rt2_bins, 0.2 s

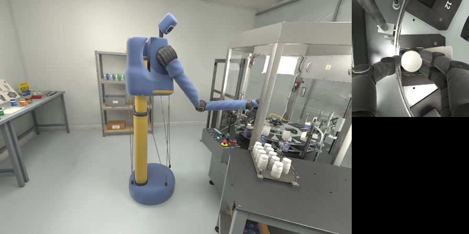R 923 -324 70, 9 35 -93, 99 -9 7, 34, tips 0 -28 177, 15 28 178, -15 28 178. Base. Camera -188 -1588 614, 25 91 -32, 97 -24 6

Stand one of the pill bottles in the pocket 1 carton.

0 126 128 130 128 128 128 193 128 124 129 128 132 129 128 132 129 128 128 128
